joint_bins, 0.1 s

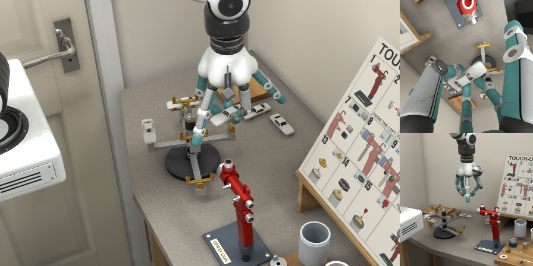R joints 15 10 119 0 51 -115, 485 -114 229, 0 0 -100, -18 98 0, 27, tips 0 -20 146, 93 -30 144, 13 18 146, -13 18 146, -100 -33 140. Torso joints 759. Base. Camera 68 -989 1030, 28 70 -66, 91 -41 -4

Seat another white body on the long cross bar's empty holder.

126 127 141 127 115 157 19 128 128 128 128 128 128 128 128 128 128 128 128 128 128 128 128 128 128 128
